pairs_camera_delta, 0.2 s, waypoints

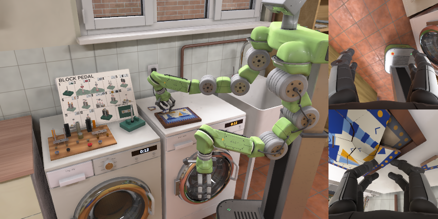R 26 -14 1659, 31 65 69, -88 -8 47, 26, tips 18 -19 147, 18 23 146, -18 19 146, -18 -19 146. L 172 333 1132, 1 90 43, 5 -43 90, 126, tips 18 74 147, 18 -74 147, -18 -74 147, -18 74 147. Base. Camera 1603, -1 -90 -43

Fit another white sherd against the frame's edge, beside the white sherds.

R: position x=+0 y=+4 z=+2 rotation rx=+0.1 ry=-0.1 rz=+0.0 grip=-3 thumb thumb_x=+0 thumb_y=+1 thumb_z=+0 index index_x=+0 index_y=-1 index_z=+0 middle middle_x=+0 middle_y=-1 middle_z=+1 ring ring_x=+0 ring_y=+0 ring_z=+0 | L: position x=+0 y=+0 z=+0 | base forward=+0 left=+0 turn_left=+0.0
